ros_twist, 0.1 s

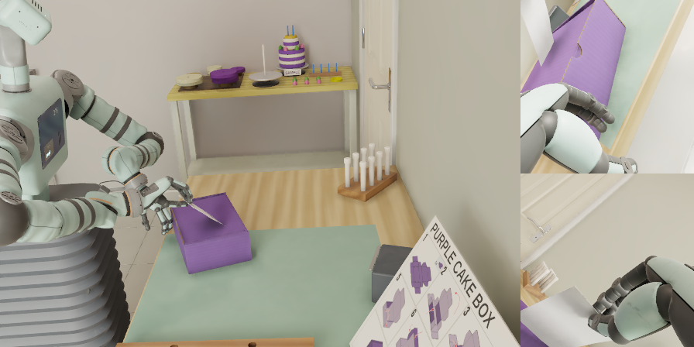R 445 -176 966, 69 33 -65, 58 28 76, 0, tips 13 31 103, 17 41 104, 3 42 104. L 334 -43 828, -1 1 -100, -87 49 1, 42, tips 13 -12 105, 17 -67 105, 3 -66 105. Base. Camera 630 -1367 1533, -1 92 -40, 100 -3 -8

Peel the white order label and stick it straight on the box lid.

right_twist: {linear: {x: 0.000, y: 0.000, z: 0.000}, angular: {x: 0.00, y: 0.00, z: 0.00}}
right_gripper: {position: 0.000}
right_thumb: {thumb_x: 0.000, thumb_y: 0.000, thumb_z: 0.000}
right_index: {index_x: 0.000, index_y: 0.000, index_z: 0.000}
right_middle: {middle_x: 0.000, middle_y: 0.000, middle_z: 0.000}
left_twist: {linear: {x: 0.064, y: 0.030, z: 0.004}, angular: {x: 0.01, y: -0.04, z: -0.12}}
left_gripper: {position: 0.042}
left_thumb: {thumb_x: 0.000, thumb_y: 0.000, thumb_z: 0.000}
left_index: {index_x: 0.000, index_y: 0.000, index_z: 0.000}
left_middle: {middle_x: 0.000, middle_y: 0.000, middle_z: 0.000}
cmd_vel: {linear: {x: 0.000, y: 0.000}, angular: {z: 0.00}}
